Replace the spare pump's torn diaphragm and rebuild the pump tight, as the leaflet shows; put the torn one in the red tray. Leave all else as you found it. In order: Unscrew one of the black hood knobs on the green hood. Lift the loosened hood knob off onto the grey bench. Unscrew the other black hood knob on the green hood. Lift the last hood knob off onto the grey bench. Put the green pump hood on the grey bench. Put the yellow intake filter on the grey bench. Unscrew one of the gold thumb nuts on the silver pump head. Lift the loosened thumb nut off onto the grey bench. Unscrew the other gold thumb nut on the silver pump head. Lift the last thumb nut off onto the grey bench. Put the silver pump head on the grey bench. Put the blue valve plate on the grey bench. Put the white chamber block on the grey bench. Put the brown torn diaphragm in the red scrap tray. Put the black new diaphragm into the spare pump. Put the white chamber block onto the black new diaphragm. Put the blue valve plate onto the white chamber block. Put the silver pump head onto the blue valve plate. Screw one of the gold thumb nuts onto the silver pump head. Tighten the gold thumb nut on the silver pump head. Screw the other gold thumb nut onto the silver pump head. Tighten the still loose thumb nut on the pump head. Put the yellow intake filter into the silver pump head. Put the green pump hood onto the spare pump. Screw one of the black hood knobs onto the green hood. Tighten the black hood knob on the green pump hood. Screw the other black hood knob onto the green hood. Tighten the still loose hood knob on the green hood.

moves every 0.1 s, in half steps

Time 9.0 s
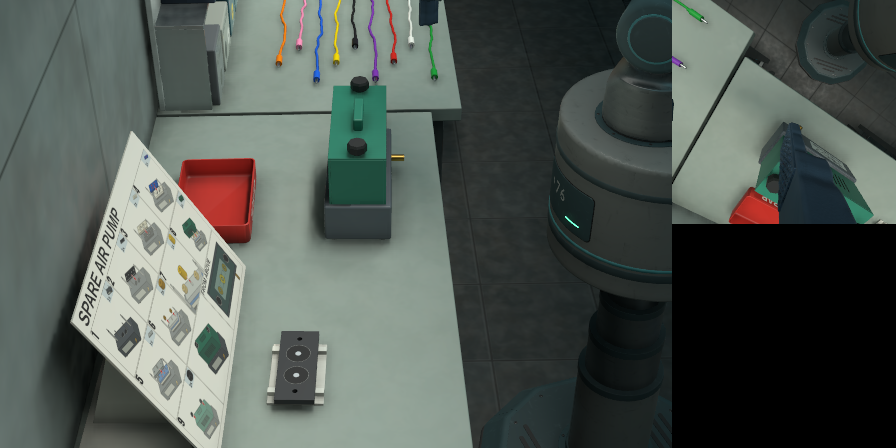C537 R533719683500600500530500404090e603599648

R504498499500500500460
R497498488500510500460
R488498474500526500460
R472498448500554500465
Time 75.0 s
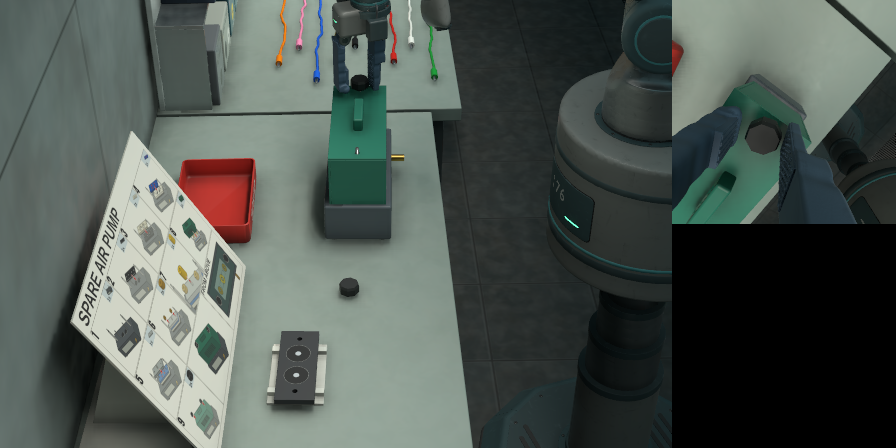C537 R508742669500600501598500521041e574610652

R504496478500620500500
R500496479500620500500
R494496481501620502500
R491498482501620502500
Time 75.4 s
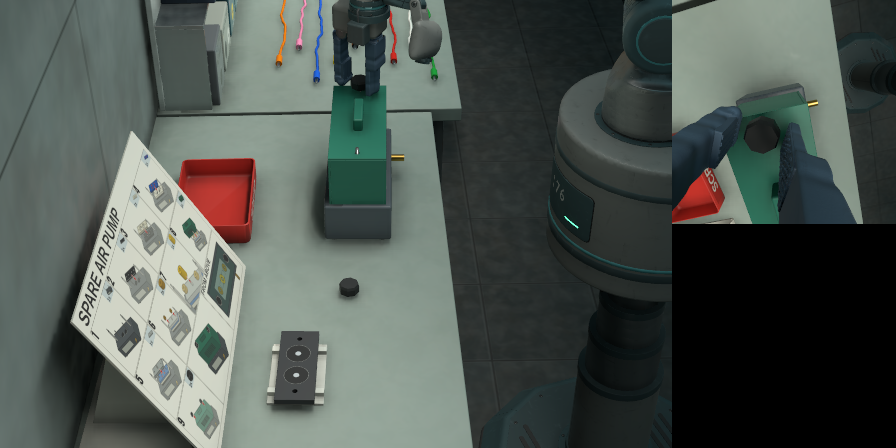C537 R507742665500600501579501439041e574610650

R487498485498620501500
R486498489498620501500
R484496494501620502500
R482496497501620502500
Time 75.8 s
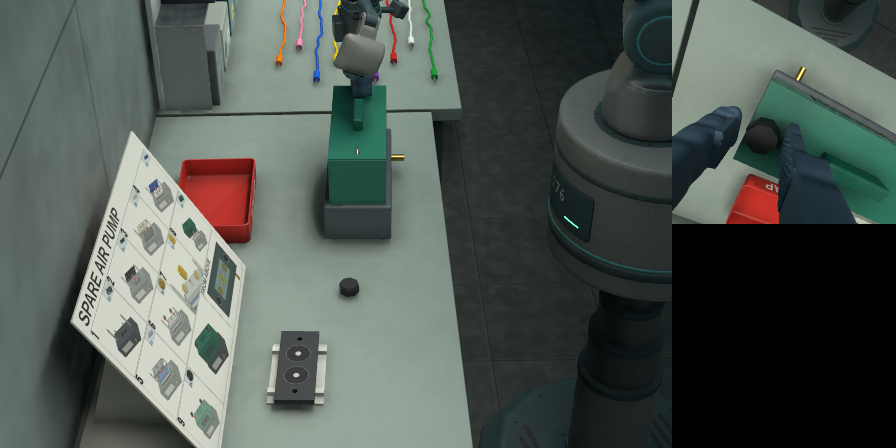C537 R504742663500600501505501400041e572611649

R484496501501620502500
R483496505501620502500
R486496508501620502500
R489498512501620502500
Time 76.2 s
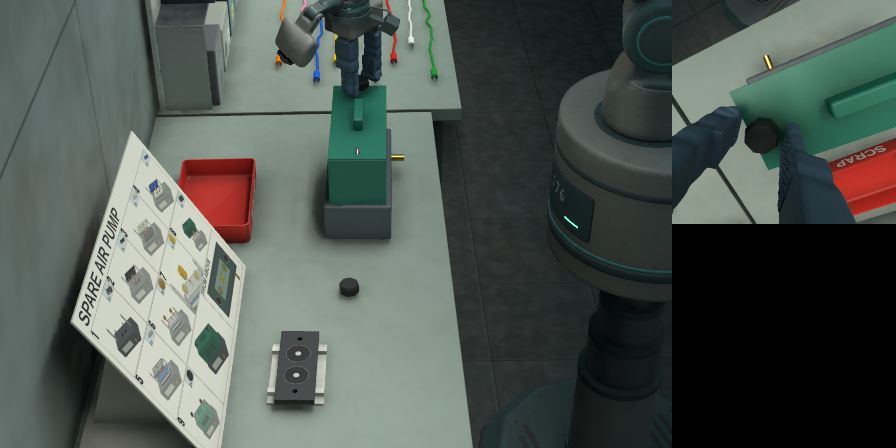C537 R500741665500600501427501432041e569612650

R492498515501620502500
R495496518501620502500
R499496519501620502500
R503496518501616502500
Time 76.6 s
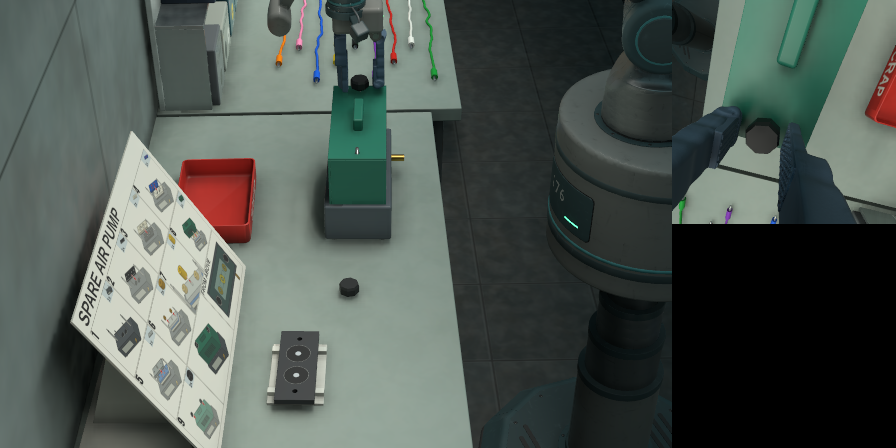C537 R499741669500600500401500512041e568613652

R506498513500594500500
R507496508500568500500
R509498502502536499500
R512496497502512501460
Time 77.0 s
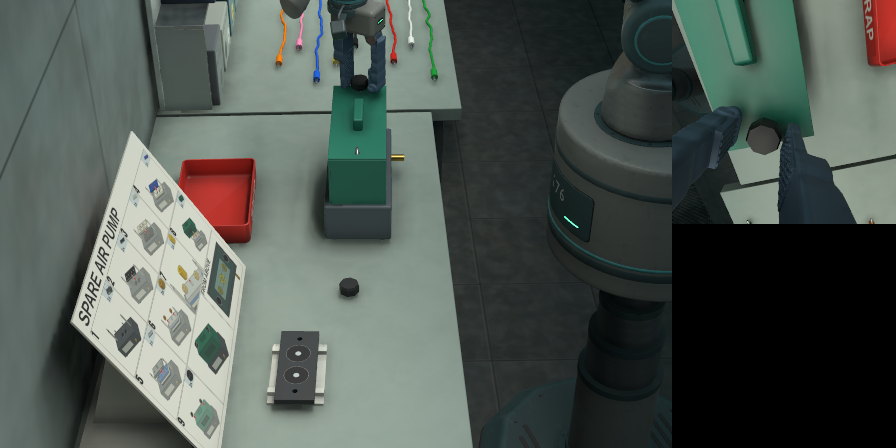C537 R500741670500600500414500551041e569613653

hold
hold
hold
R503496497499494498500
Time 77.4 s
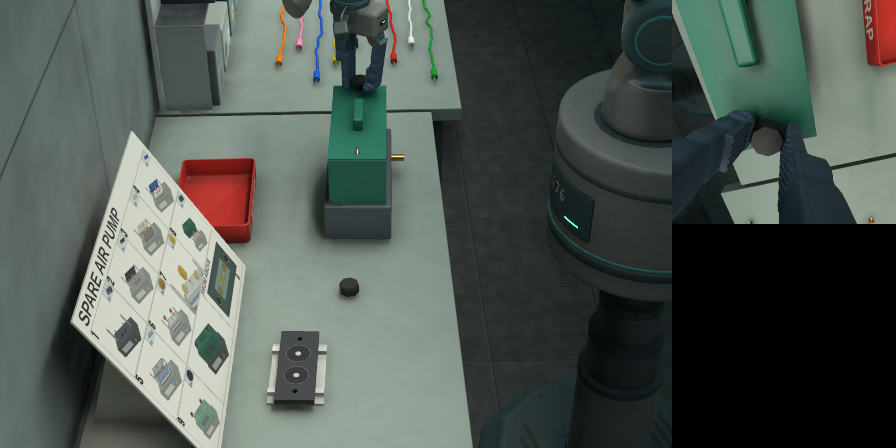C537 R500741670499600501414499551029e570612652

R503496495499474498500
R502496491499446498500
R500496487499414498500
R502496485499390498500
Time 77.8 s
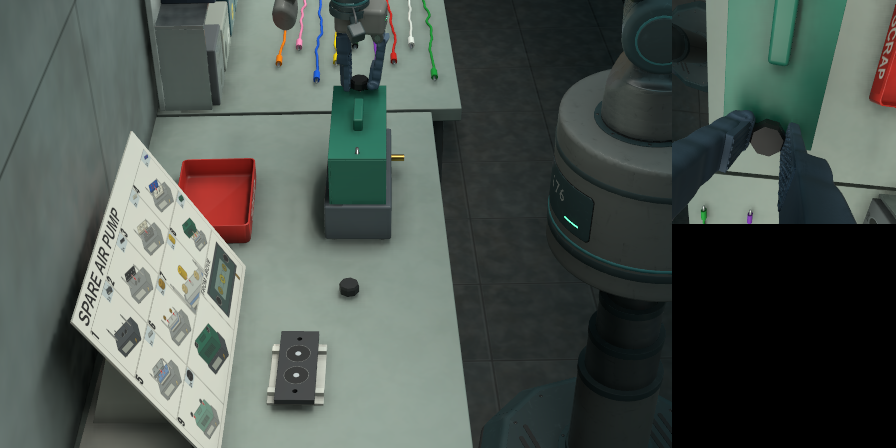C537 R500741668499600501400499507029e570612652

R506496484499380498500
R508496485499378498500
R511496486501378498500
R513496488501378498500
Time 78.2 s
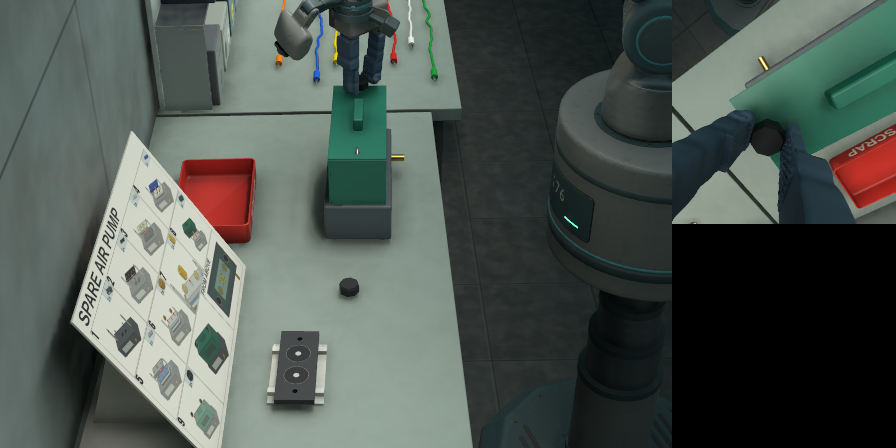C537 R501741665499600500431499428029e570612650

R516496489501376498500
R517496493501376498500
R518496497501376498500
R516496499501376498500
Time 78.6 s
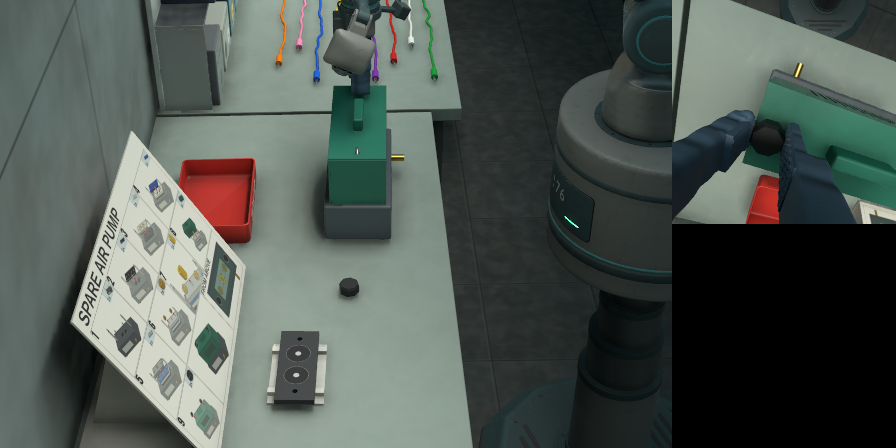C537 R504741665499600500513500401029e572611650

R518496503503376497500
R514496506504378499500
R513496509502378499500
R511496509502376499500
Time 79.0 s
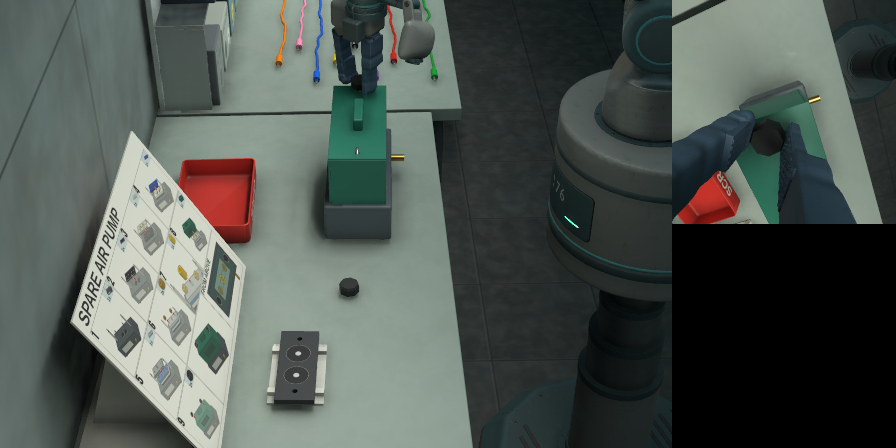C537 R507741666500600500585500447029e573610650

R507496510502376499500
R505496511502376499500
R501496512502376499500
R499496511502380499500
